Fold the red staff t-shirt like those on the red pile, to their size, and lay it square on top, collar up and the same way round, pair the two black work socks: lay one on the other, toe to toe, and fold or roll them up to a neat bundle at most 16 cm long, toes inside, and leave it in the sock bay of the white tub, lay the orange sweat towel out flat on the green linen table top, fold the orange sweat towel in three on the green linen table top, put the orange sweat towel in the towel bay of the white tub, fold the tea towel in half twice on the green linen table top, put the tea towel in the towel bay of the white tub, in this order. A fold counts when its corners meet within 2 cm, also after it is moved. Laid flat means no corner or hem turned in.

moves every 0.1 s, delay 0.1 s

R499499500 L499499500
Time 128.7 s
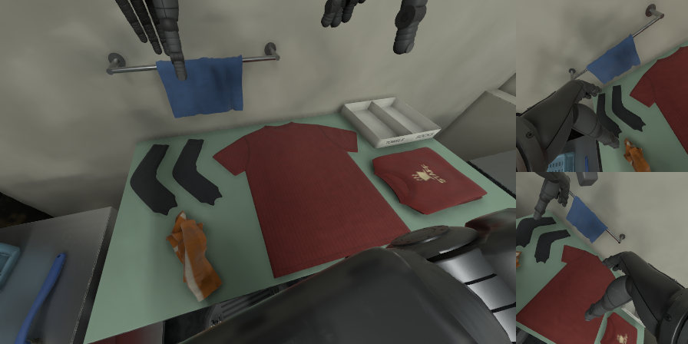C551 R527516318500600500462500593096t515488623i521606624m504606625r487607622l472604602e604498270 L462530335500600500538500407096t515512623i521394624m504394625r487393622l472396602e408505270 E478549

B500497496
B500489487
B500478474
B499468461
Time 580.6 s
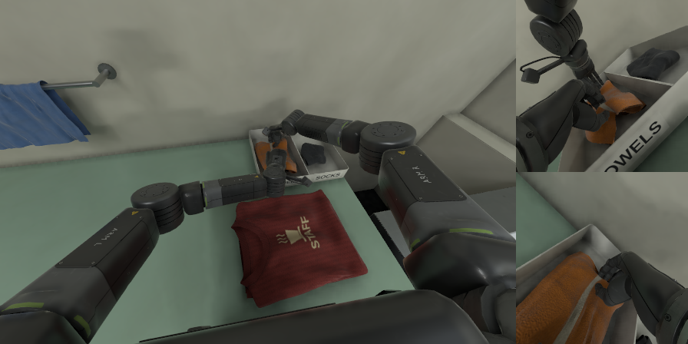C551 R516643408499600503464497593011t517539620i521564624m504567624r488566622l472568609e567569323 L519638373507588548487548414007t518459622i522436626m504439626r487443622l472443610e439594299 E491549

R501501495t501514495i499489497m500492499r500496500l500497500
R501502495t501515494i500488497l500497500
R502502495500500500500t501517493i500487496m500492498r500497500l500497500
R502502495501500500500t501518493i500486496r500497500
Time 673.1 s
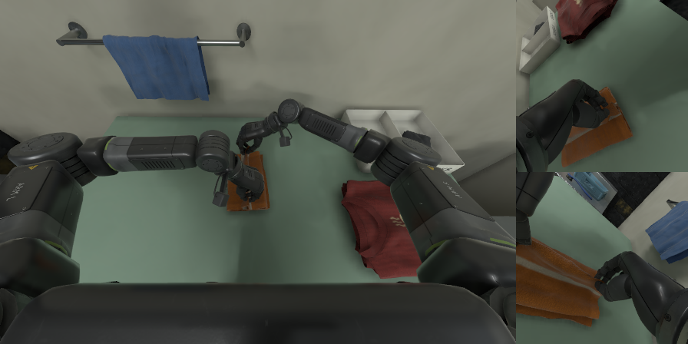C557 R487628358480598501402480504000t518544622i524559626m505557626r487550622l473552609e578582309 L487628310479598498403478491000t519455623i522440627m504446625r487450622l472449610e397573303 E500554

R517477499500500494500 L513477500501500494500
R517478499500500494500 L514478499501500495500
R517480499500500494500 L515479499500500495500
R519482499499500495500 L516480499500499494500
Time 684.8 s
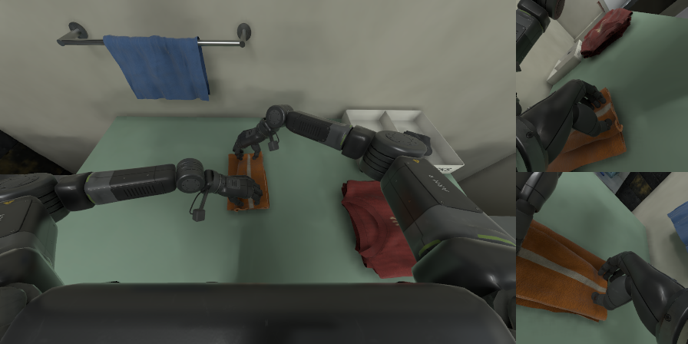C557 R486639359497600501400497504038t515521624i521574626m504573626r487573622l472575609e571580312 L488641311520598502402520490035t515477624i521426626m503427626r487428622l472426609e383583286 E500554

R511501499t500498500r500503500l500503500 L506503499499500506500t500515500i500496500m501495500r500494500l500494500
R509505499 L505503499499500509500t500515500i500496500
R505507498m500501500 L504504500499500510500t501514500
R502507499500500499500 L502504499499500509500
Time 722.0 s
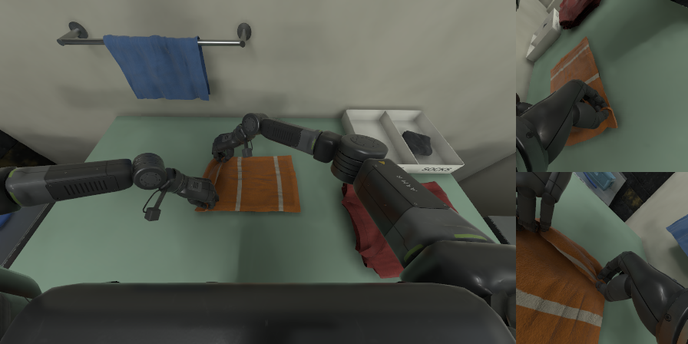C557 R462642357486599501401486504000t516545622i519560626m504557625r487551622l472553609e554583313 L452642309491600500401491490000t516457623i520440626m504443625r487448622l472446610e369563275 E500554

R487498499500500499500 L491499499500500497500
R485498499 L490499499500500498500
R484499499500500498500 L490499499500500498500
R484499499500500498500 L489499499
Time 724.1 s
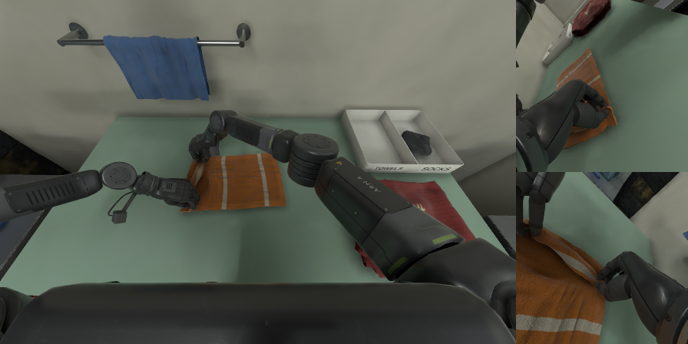C557 R442642358496600501400496504000t516544622i519560626m504557625r487551622l472553609e526580311 L437643309506600501401506490000t517456623i521439626m504443625r487448622l472446610e362562260 E500554

R499501498t499501499i501493497m500499499r500506500l500505500 L498500499t499498499i500509497m500502499r500495500l500495500
R499501498t498492502i500499499m500502500r500507499 L498500499t498508502i500503499m500499500r500493500l499493500
R499501498t498487502i500503499m500506500r500507499l500507500 L498500499t498513502i500499499m500496500r500493499l500493500
R500500498t498489502i499501499m500504500r500505500l500506500 L498500499t498511502i500502499m501498500r500496500l501496500
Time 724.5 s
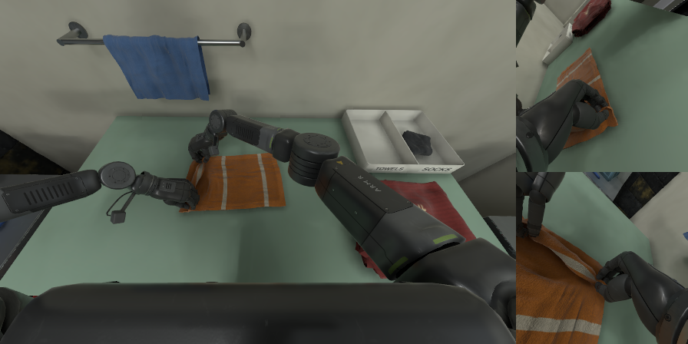C557 R442642357496600501400496504002t517541622i521559626m504557625r487556622l472557609e526579310 L437642308506600500401506490002t517457623i521439626m504442625r487444622l472442610e362562259 E500554

R500499499t498487501i499506500m500508500r500507501l500507500 L497499500t498516502i500497499m501494500r500494500l501494500
R500496499t499493500r500504501 L497497500i500499499m500498500r500497500l500497500
R500492499t500495500i500509500m500510500r500506500l500507500 L498493500t499517501i500494500m500495500r500494500l500494500
R500487499t501500500i500504500m500504500l500505500 L499489499t500510500i500498500m500498500r500497500l500497500
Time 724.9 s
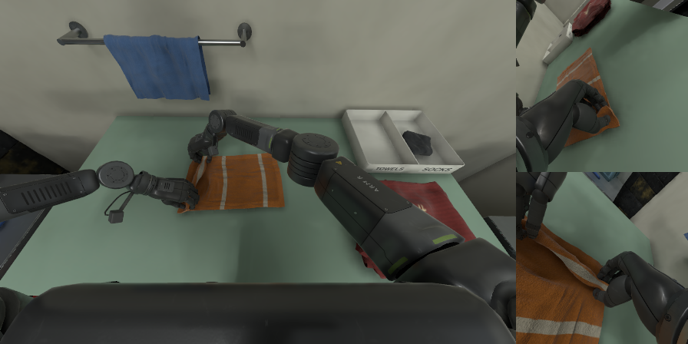C557 R442642357496600501400496504023t514526624i520564625m504565625r487564622l472565609e526579310 L436642308505600500401505490019t515471625i521437625m504436625r487437622l472435610e363561258 E500554

R501483499t501499500i501503500m500502500r500505500l500505500e502488505 L500483499t500503499i500495500m500495500r500495500l500495500
R501480499m500499500 L499481499t501497500i500497500m500497500
R506483498500502500500r500501500 L499484501t501496500
R513488498499504500500t500501500i500499500m500499500l500499500 L499490502500500501500t500496500
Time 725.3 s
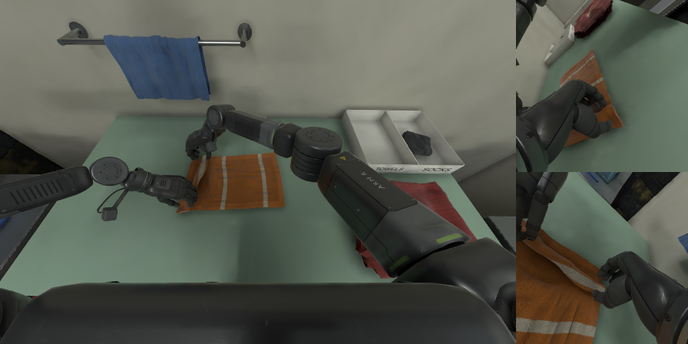C557 R441637357496600501400496504029t515525624i521569625m504569625r487569622l472571609e528576312 L435637309505600501401505490031t515478624i521432625m504432625r487432622l472430610e362560256 E500554

R524490497499507499500t500505499r500495500l500495500 L500491506500500502500
R532487496500509498500t500501500m500499500r500499500l500499500 L500488509500500503500t500499500r500501500l500501500
R537484494500510498500t500502500 L499487510500500503500t501495499i500502500m500501500
R537484494500510499500t500506499i500497500m500499500r500501500l501501500 L499487510500500503500t500499500i500501500m500502500
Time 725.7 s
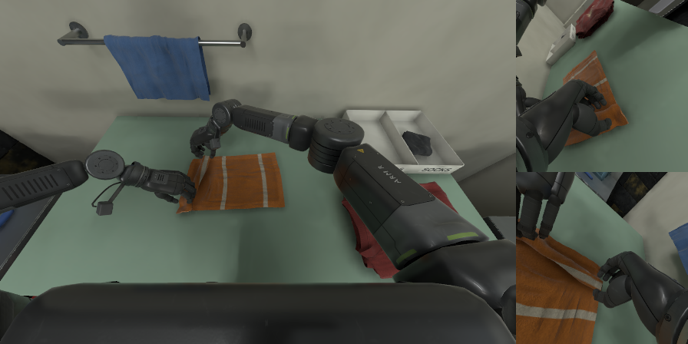C557 R449632356498600501401498512025t515528624i521568625m504568625r487566622l472568610e540573316 L435633311503600500401503490028t515475624i521432625m504432625r487431622l472429610e362559256 E500554

R530487495499509499500t499500500i500501500m500501500e533484505 L499490507t500496500i500501500m500501500r500501500
R520491496499506499500t500504499i500498500m500499500 L499492505500500502500t500501500
R510495498499503499500t500496501i500500501 Lt500501500
hold
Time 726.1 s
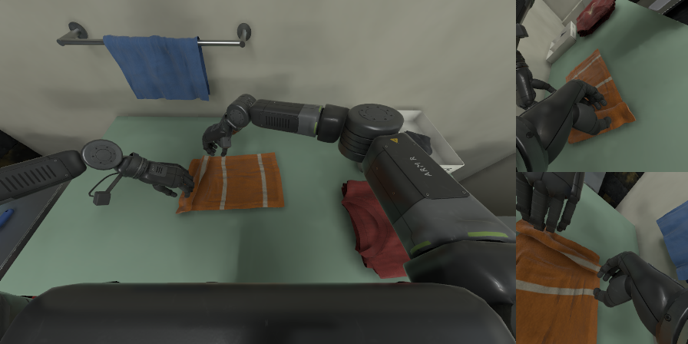C557 R460627354499600501403499524023t515530624i521567625m504568625r487567622l473569609e554567318 L433629314500600500400500490023t515471624i521433625m504433625r487433621l472430610e362559258 E500554

R502499499
Ri500500499
hold
R502500498r500499500 L501499501m500501500l500501500
R505502496501501500500 L499501505500500501500e501497505
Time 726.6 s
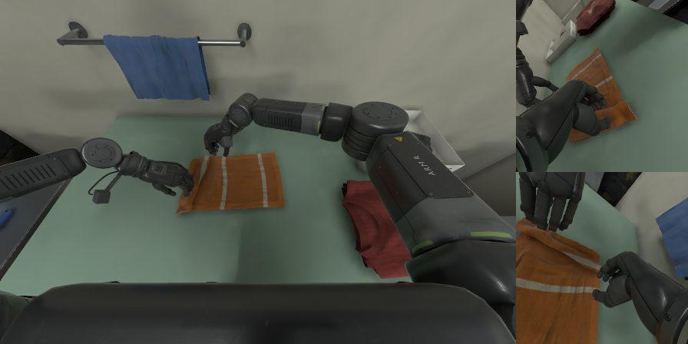C557 R461627354500600500403500525025t515527624i521566625m504567625r487567622l473569609e555566318 L433629314500600500400500490025t515473624i521433625m504433625r487433621l472430610e362558258 E500554

R510505493501502501500t500501500i500501501m500501501r500498500l500497500 L496504512500501503500t500499500r500501500l500502500
R517510488500503501500t500508498i500498500m500499500r500498500 L493508520500501504500t501493498i500504499m500502499
R522513485500504501500t500503500i500499500m500498500r500498500l500498500 L491510525499501506500t500499500i499500500m499500500r500502500l500502500
R523515483500504501500i500499500m500499500r500497500l500498500 L490511528499501506500t500493498i500503499m500502499r500502500
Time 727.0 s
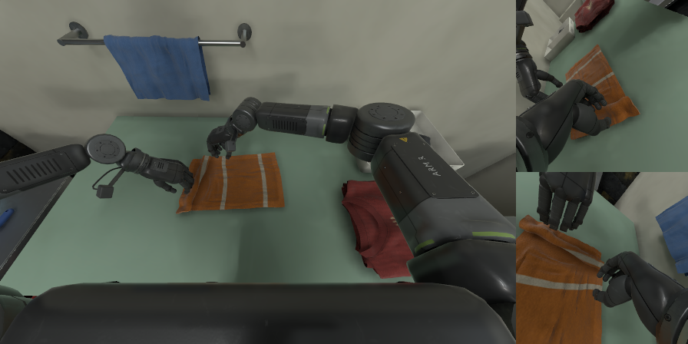C557 R463628353499600501403499526025t515528624i521567626m504567625r487566622l473568610e560567318 L432630318498600500400498491024t515472624i521433625m504434625r487433621l472432610e364558262 E500554

R522514482501504501500t501506498i500495499m500498499r500496500l500496500 L489511528500502507500t499502501i500500501m500501500l500502500
R523515482500504501500t500501500i500498500m500498500r500498500l500497500 L489512528500502506500t500499500i500501500r500502500
R520512484500504501500t500502500i500496500m500496500r500497500l500497500e520502495 L491509524500501506500t501492498i500504499m500502500
R515509489500503501500i500497501m500496501 L494506518500501504500t500501500i500501500m500499500
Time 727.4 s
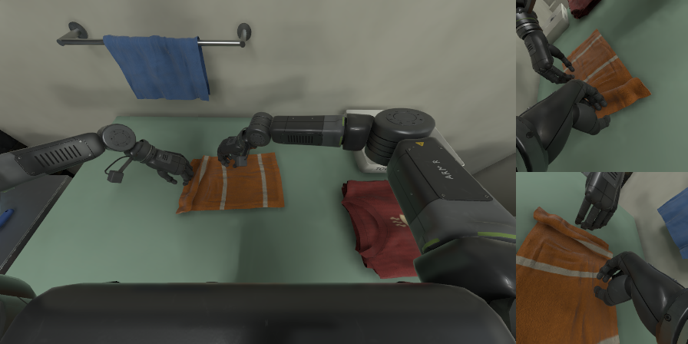C557 R473635346498600502405498532015t516534623i521563625m504565625r487562622l473563610e569569316 L427636329489599499401489493018t515469624i521435625m504435625r487436621l472434610e367560271 E500554

R508507493t500499500i499500500m500500501 L497506510t501493498i500504499m500502499
R504510496t500508498i499496499m500498499 L499510503t499505502i500499501m500501501
R501512498t500500501i500498500m500498500 L500511500t500498500i500501500m500501500
R500511499t500503499i500497499m500498499 L501511499t501490497i500505498m500503499
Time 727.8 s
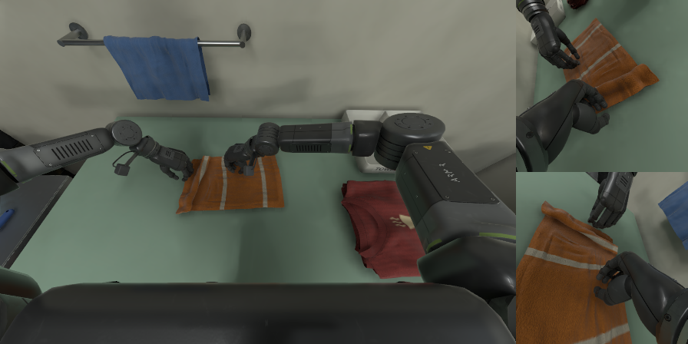C557 R476639343497600502406497535012t515535623i520561625m504562625r487560622l473562610e573570314 L424639335486599499401486494011t516464623i521439624m504437624r487437621l472434610e369562276 E500554

R500509500t501509497i500494498m500496499 L501509499t500503501i500499500m500501500
R501507499t500498500i500501500m500499500 L501506499m500500501
R502504499t499495502 L501503499
R504501499 L501501499i500498501m500499501
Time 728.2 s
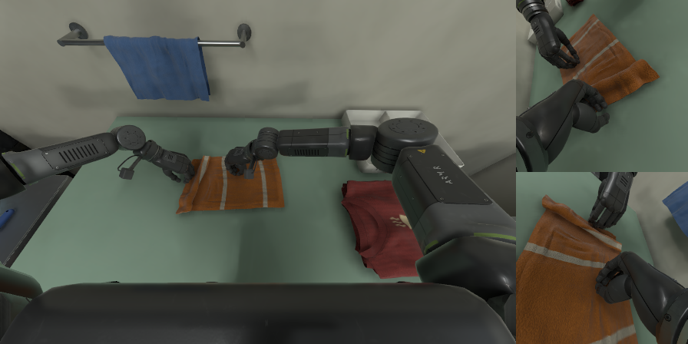C557 R476643343497600502406497534001t516541622i521556624m504558624r487560622l473562610e573573314 L425643335486599499401486494009t516463623i521440624m504438625r487437621l472434610e370563276 E500554

R507500499t499495502m500501501 L501501499500500501500
R511501499i501502501 Lm500498501
R515501499t500494501i501502501m500501500 Li500497502
R518501499t500494501i500502501
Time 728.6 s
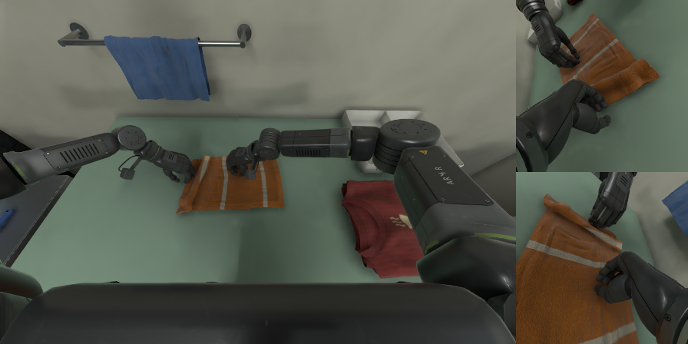C557 R478644343497600502406497534007t515537624i521559625m504560625r487560622l473562610e574573314 L425643335485599499401485494015t515469624i521439625m504439625r487437621l472434610e370563277 E500554

R519501499i500502501 Li500496501
R519501499t499494502i500502501 Lm500497501
R519501499t498493502 Li500495501
R519501499 Li500495501
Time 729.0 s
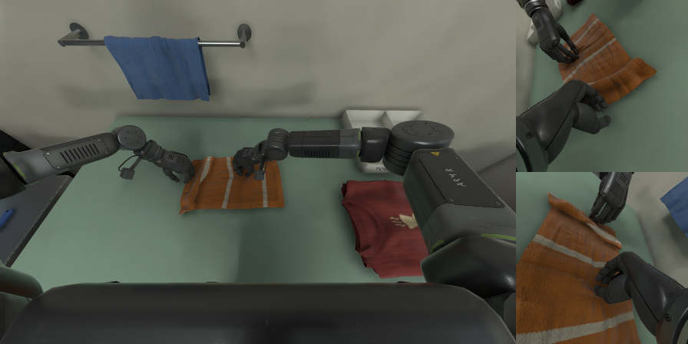C557 R484644343497600502406496534009t516536624i521559626m504560625r487560622l473562610e580573312 L425643335485599499401485494015t515469624i521439625m504438625r487437621l472434610e370563277 E500554

R519501499m500499500e513495496 Li501494501
R519502500t498492501
R519502500 Lm500497501
R518501499i500502500 Li500494502
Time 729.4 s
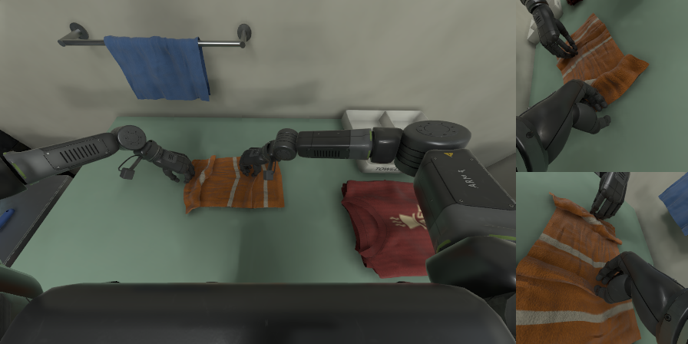C557 R490643343497600502406496534009t516536624i521559626m504560625r487560622l473562610e585571311 L424643335485599499401485494015t515469624i521439625m504438625r487437621l472434610e370563277 E500554

R515501499t498492502 Lm499497501
R512501499t498492502
hold
hold
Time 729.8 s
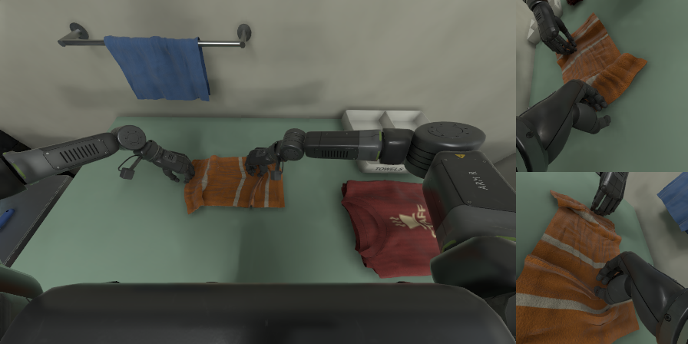C557 R495643342497600502406496534011t515534624i521560625m504559625r487560622l473562610e589571309 L424643335485599499401485494016t515469624i521439625m504437625r487437621l472434610e370563277 E500554

R503502500 Li500493501
Li500493502
hold
R503501499 L501501499i501493502m500497502
R503497499 L500497499
R504491497t499494501 L499492497m501498501
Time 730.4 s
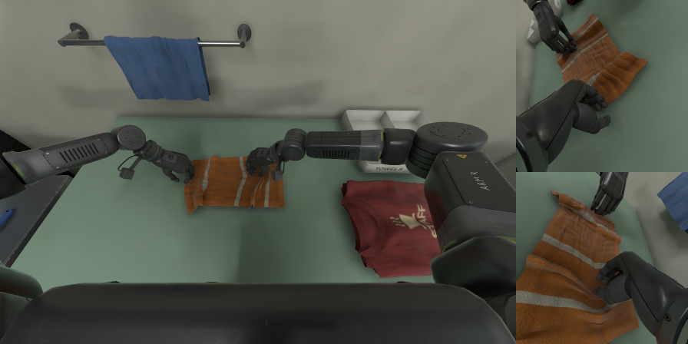C557 R495643342497600502406497534011t514533625i521560625m504559625r487560622l473562610e589570309 L424643335485599499401485494016t515469624i521438626m504437626r487437621l472434610e370563277 E500554

R504482494i500500501 L498484494e495491493
R505476490t500499500i500499500 L497478491500499500500i500498500m500501500e493487490
R507481485500499500500t501503499 L498482487500495500500i500504499m500502499e492491486
R511491481500497501500t501506499i500498499 L501491483500491500500i499505498e491496482
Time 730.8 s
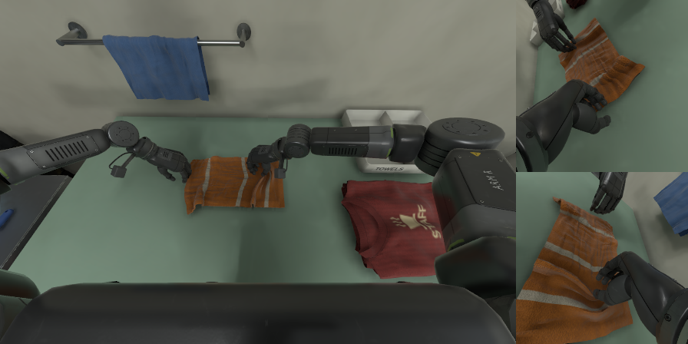C557 R497637339497600502406497534016t514529625i521560626m504559625r487560622l473562610e591567307 L423637333485599499401485493020t515469624i522432627m504435626r487437621l472434610e368560274 E500554

R515498477500496501500 L504497479500488500500i499505499e492497482
R519500473500496501500 L507499476500488500500
R523500469500496501500 L511498472500487500500i500501500
R526500465500496501500t500501500r500499500l500499500 L514499468500487500500
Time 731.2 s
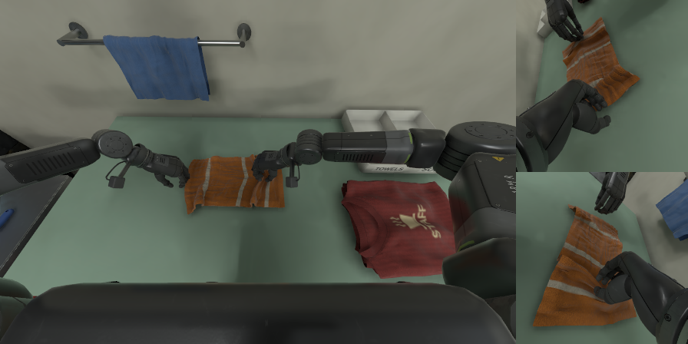C557 R503636331496600502405496530010t515534624i521559625m504559625r487560622l473562610e598566304 L425636325485599497404485478017t515469624i521437626m504437626r487437621l472434610e365559267 E500554

R528501464500497501500m500499500e529497476 L516499466500488500500
R527501465500497501500 L516499467500489500500
R522501472 L514499475500492500500
R515502481500498500500 L510500483500495500500
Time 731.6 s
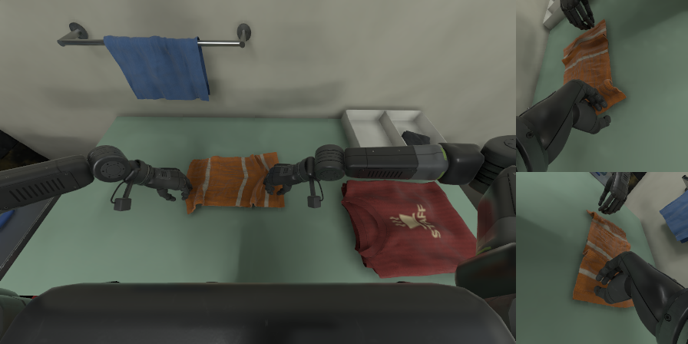C557 R513636318495600502404494526009t515535624i521559625m504558625r487559622l473561609e609566295 L430636313486599495408485463017t515469624i521437625m504437625r487437621l472434610e362558259 E500554

R508508490 L505507492
R503514497 L502514497
R501516500 L501517500
R500514501 L500515500
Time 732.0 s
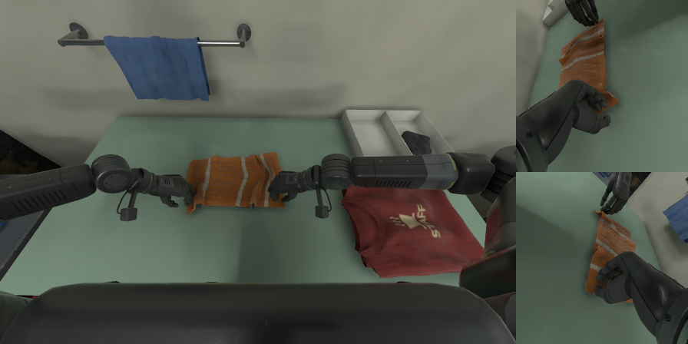C557 R515640314495600502403494525009t515535624i521559625m504558625r487559622l473561609e613567291 L432639309486599494409485461017t515469624i521437625m504437626r487437621l472434610e362559258 E500554

R500510500 L500510500
R500507499 L500506500
R502504499
R504503500 L499502500500501500500
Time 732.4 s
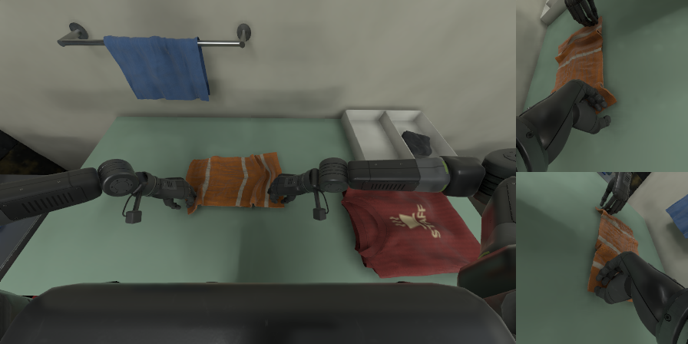C557 R515643314495600502403494525009t514535624i521559625m504558625r487559622l473561609e612569291 L432643310486599494409485461016t515469624i521438625m504438625r487437621l472434610e362560259 E500554

R507503500500499500500t501500500 L497502501500503500500
R510502500 L496501501499505500500
R514502500499498500500 L494501502499506501500
R515502500499498500500t501496501i500499500 L493501502500507501500m499500500
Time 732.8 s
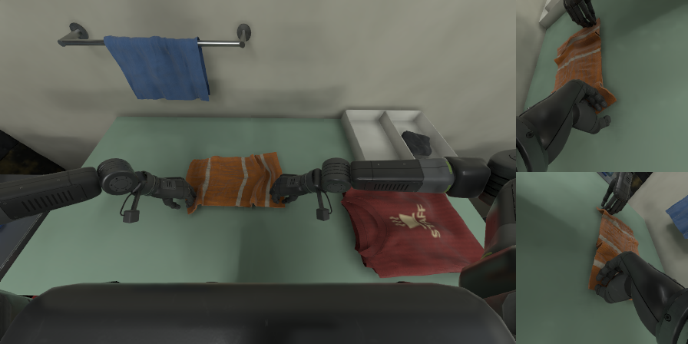C557 R517643314494600502403494523006t515538623i521559625m504558625r487559622l473561609e613569290 L431643310487599495407486465017t515469624i521437625m504437625r487437621l472434610e362560259 E500554

R516502501500498500500t501495501 L493502502500507501500
R516502500500498499500i500498500 L493502502500507500500
R516502500500498499500t500494502e506492494 L493502503500507501500m500500501
R515502500e506492494 L493502503500507501500
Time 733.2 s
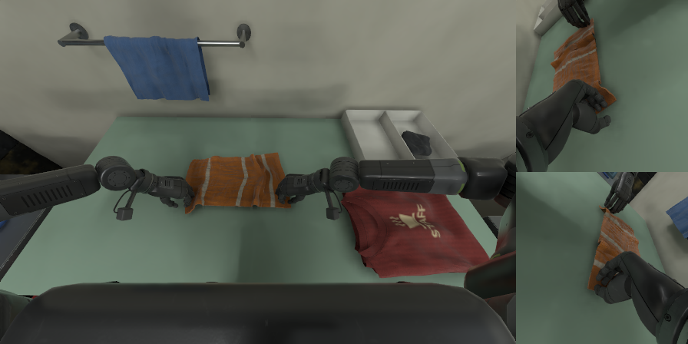C557 R523643314494600502402494520007t516537624i521559626m504558625r487559622l473561609e616566287 L429643311487599497405486474017t515469624i521437625m504437625r487437621l472434610e362560260 E500554

R516502500499498500500t499494502 L493502503500508501500i501500500
R516502500499498500500i500498499 L493502502499508501500
R516502500500498499500m500501500 L493502502499507501500
R515502500500498499500t499494501 L493502502499507501500
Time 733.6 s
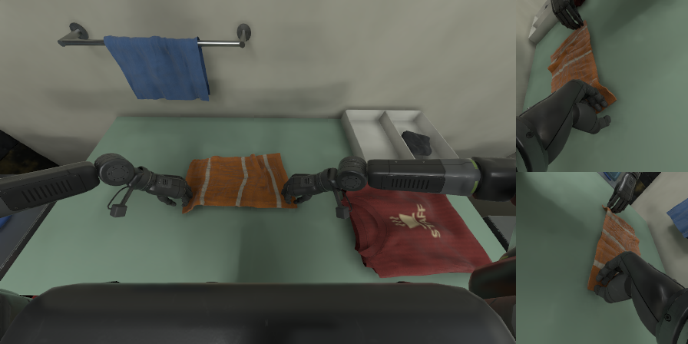C557 R528643314494600502402493518007t516537624i521558625m504558625r487559622l473561609e619563285 L427643312486599498402486484017t515469624i522437625m504438626r487437621l472434610e362560260 E500554

R514502499t498493501m500500501 L493502502500507501500m500499500
R514502500499498500500i499499500m500499500 L494502502500506501500i499501500
R511502500t499493501 L495502502500505501500
R508502500 L496502501
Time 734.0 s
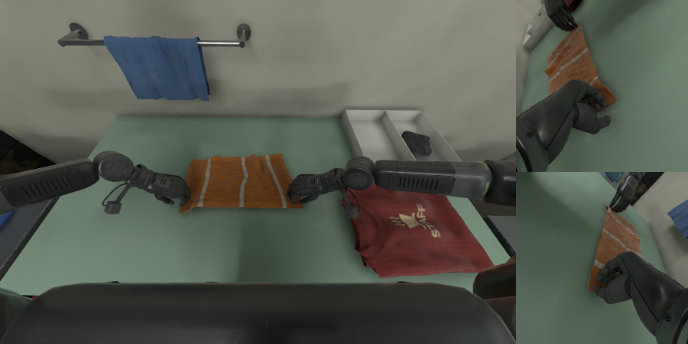C557 R532643314494600502401494515008t515535624i521558625m504559626r487559622l473561609e621562281 L425643312485599499401485491017t515469624i521437625m504437625r487437621l472434610e362560261 E500554

R504502500500499499500
Rt499494502i501500500
hold
R502502500 Lm500501500
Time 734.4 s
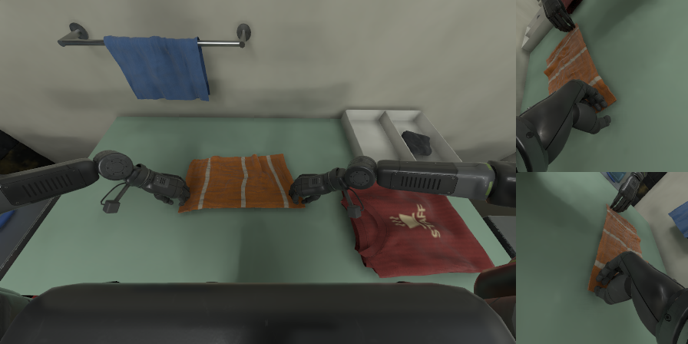C557 R533643314494600502401494514008t515535624i521558625m504558625r487559622l473561609e622562280 L425643313485599499401485493017t515469624i521437625m504437625r487437621l472434610e362560261 E500554

hold
R502499501t500494501 L498499501
R501494503 L498495503
R499487507i500501500 L498488506i500501500
R497480512i500501500 L499481510
